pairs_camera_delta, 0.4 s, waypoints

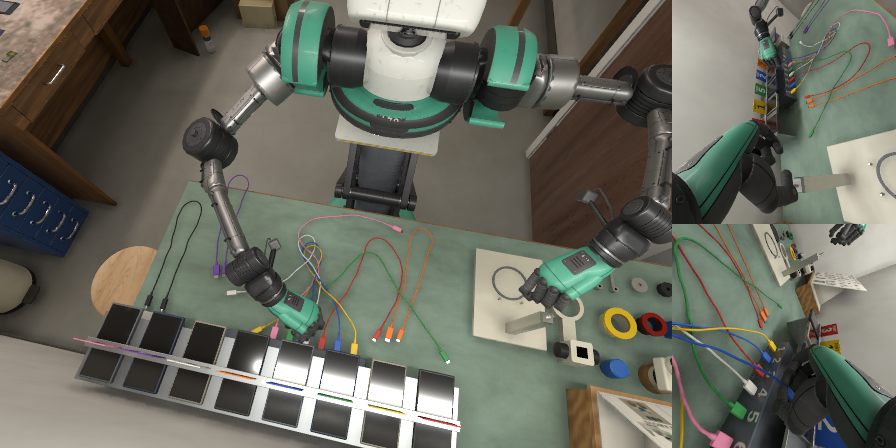R -75 242 761, -6 79 61, 98 17 -11, 0, tips 20 37 105, 20 53 107, 6 45 64, -10 42 57, -22 41 52. L 411 145 676, 9 71 69, 97 -21 9, 14, tips 17 -27 106, 17 -67 108, 7 -44 74, -10 -40 66, -21 -39 60. Base. Camera 909, 0 -42 -91

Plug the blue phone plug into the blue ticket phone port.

R: position x=-3 y=-2 z=-2 rotation rx=-0.3 ry=+0.2 rz=+0.5 grip=+14 thumb thumb_x=-2 thumb_y=-12 thumb_z=+2 index index_x=-2 index_y=+16 index_z=+1 middle middle_x=+0 middle_y=-2 middle_z=+10 ring ring_x=+0 ring_y=-2 ring_z=+9 little little_x=+1 little_y=-2 little_z=+5 | L: position x=-1 y=+4 z=+0 rotation rx=+0.2 ry=+0.0 rz=+0.0 grip=+1 thumb thumb_x=+0 thumb_y=+0 thumb_z=+0 index index_x=+0 index_y=+0 index_z=+0 middle middle_x=+0 middle_y=+0 middle_z=+0 ring ring_x=+1 ring_y=+0 ring_z=+0 little little_x=+0 little_y=+0 little_z=-1 | base forward=+1 left=+0 turn_left=+0.0
